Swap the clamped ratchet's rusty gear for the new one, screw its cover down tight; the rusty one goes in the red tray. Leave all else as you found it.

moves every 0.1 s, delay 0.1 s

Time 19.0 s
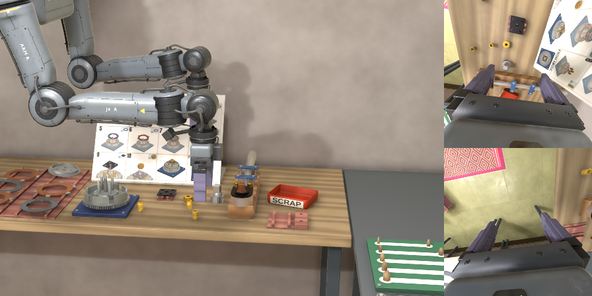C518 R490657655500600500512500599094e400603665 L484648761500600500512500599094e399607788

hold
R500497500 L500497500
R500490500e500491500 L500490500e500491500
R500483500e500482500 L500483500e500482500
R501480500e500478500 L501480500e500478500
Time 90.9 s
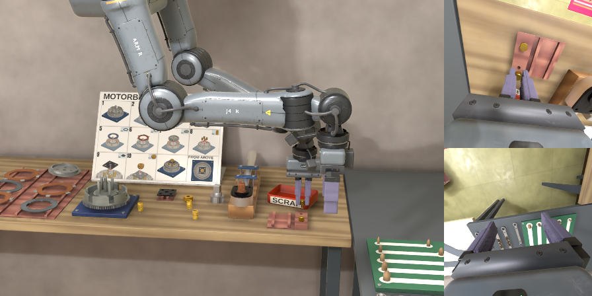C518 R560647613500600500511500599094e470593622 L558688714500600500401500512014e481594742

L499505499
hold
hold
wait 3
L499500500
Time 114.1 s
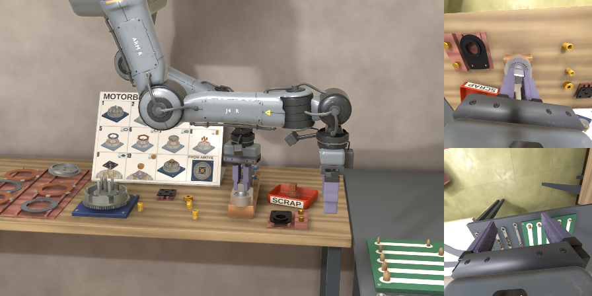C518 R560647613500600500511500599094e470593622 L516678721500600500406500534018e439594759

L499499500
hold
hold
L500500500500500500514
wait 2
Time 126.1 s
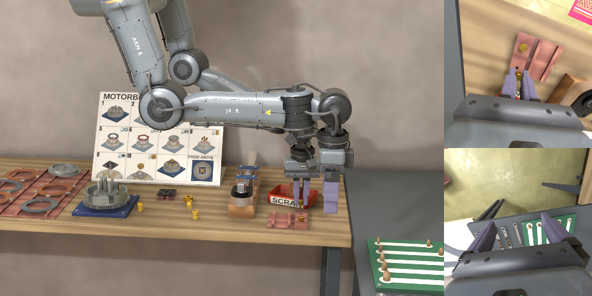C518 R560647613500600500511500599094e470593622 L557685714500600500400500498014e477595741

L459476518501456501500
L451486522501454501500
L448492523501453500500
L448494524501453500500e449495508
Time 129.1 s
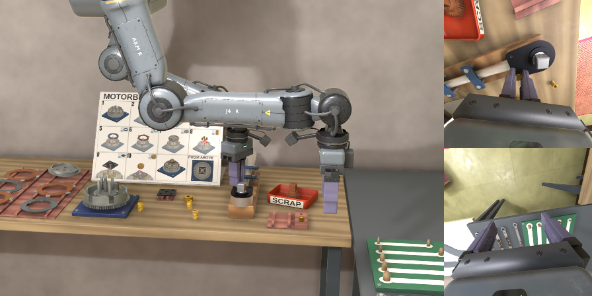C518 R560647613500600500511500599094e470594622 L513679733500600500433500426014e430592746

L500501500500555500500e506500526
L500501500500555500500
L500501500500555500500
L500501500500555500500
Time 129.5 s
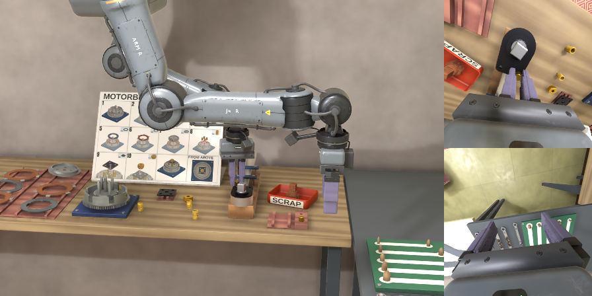C518 R560647613500600500511500599094e470593622 L513679733500600500401500511014e432592759

L500501500500555500500e516499527
L500501500500555500500
L500501500500555500500
L500501500500554499500
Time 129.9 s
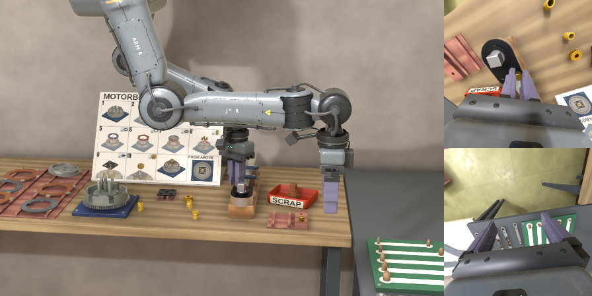C518 R560647613500600500511500599094e470593622 L512679733500600500434500575014e438592768

L500501500500555499500
L500501500500555500500e532494530
L501501500500555500500
L501501500500555500500
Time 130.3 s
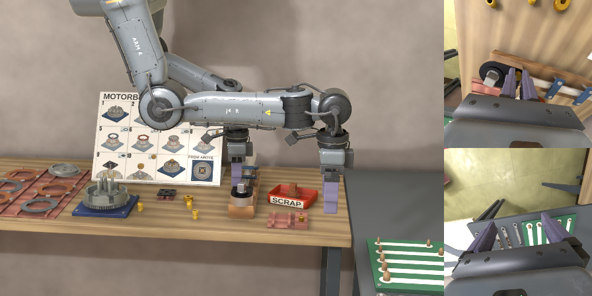C518 R560647613500600500511500599094e470593622 L512679733500600500511500599014e449590780

L501501500500555500500
L501501500500555500500
L501501500500555500500
L501501500500554500500
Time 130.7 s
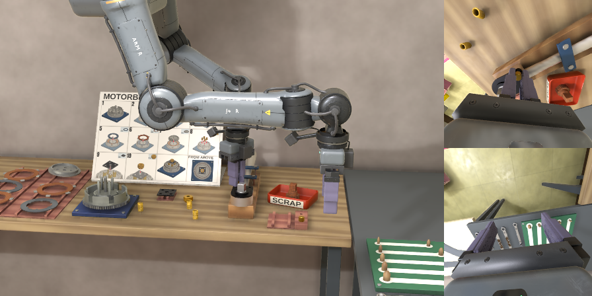C518 R560647613500600500511500599094e470593622 L512679733500600500581500558014e463586790

L501501500500554500500
L501501500500555500500
L501501500500555500500
L501501500500555500500
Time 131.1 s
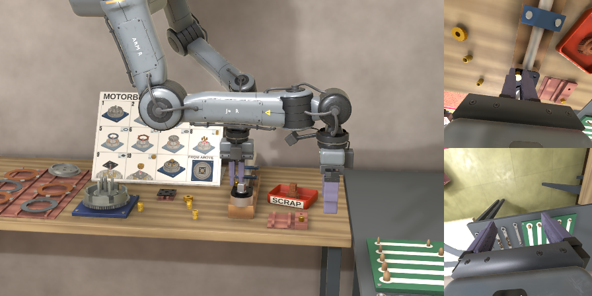C518 R560647613500600500511500599094e470593622 L513679733500600500598500479014e476580795

L501501499500555500500
L500501499500555500500
L500501499500554500500
L500501499500554500500
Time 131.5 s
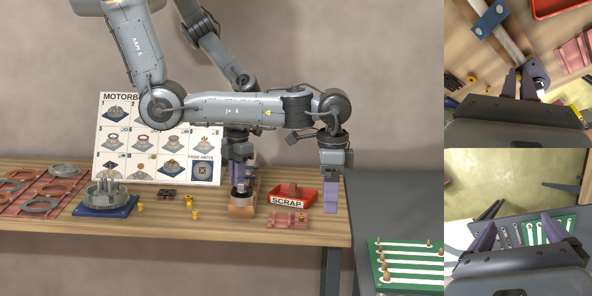C518 R560647613500600500511500599094e470593622 L513679733500600500550500413014e486576797

L500501499499554500500
L500501499500554500500
L500501499500554500500
L500501499500554500500
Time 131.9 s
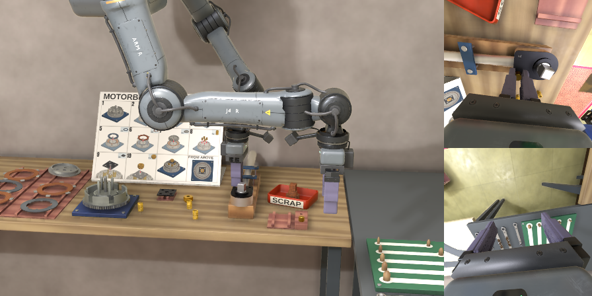C518 R560647613500600500511500599094e470593622 L513679733500600500460500409014e496570797

L500501499500554500500
L500501500500554500500
L500501500500554500500
L499501500500554500500
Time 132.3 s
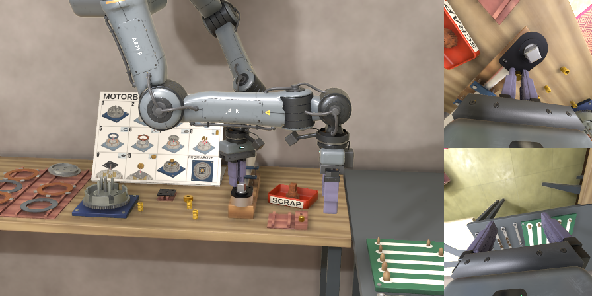C518 R560647613500600500511500599094e470593622 L513679733500600500405500468014e504566795

L499501500500554500500
L499501500500552500500
L500501500500542500500
L500501500500531500500e513492493
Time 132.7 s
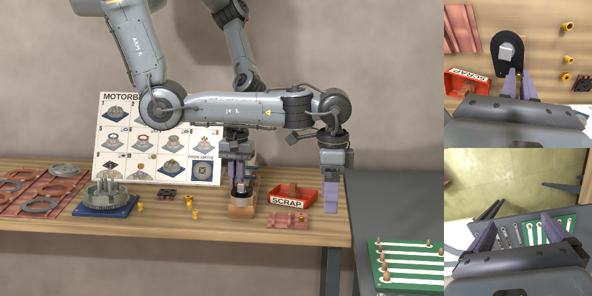C518 R560647613500600500511500599094e470593622 L513679733500600500411500546014e510562793

L500501500500526500500e517489490
L499501499500524500500e526484482
L499501500500517500500e523485483
hold
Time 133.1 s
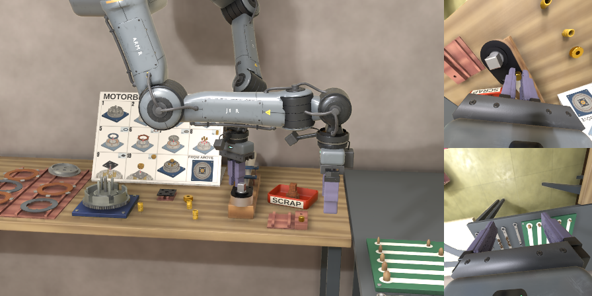C518 R560647613500600500511500599094e470593622 L512679733500600500433500574014e518557788

hold
L500501500500500500510
hold
L500501500500499500500
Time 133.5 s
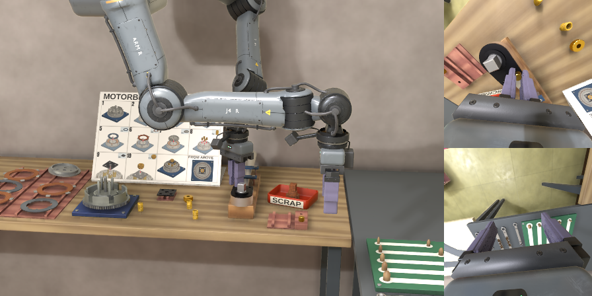C518 R560647613500600500511500599094e470593622 L512679733500600500438500579014e520555786

hold
hold
hold
L500500500500499500500
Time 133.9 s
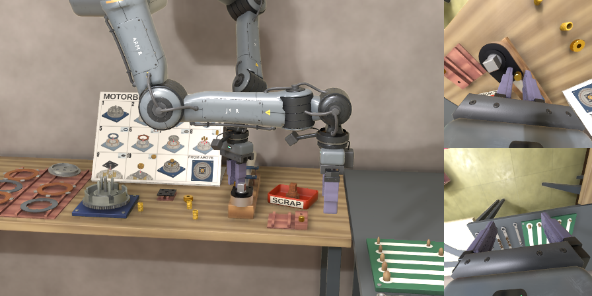C518 R560647613500600500511500599094e470593622 L512680733500600500438500578024e520556786

L500500500500482500500
L500500500500459500500
L499500500500447500500
L500500500500444500500
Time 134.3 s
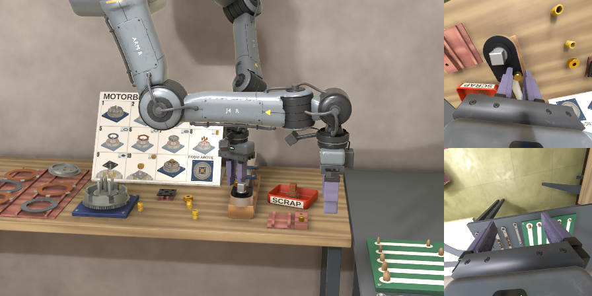C518 R560647613500600500511500599094e470593622 L512680733500600500412500547024e517558789

L500500500500443500500
L501500500500443500500
L500500500500443500500
L500500500500443500500
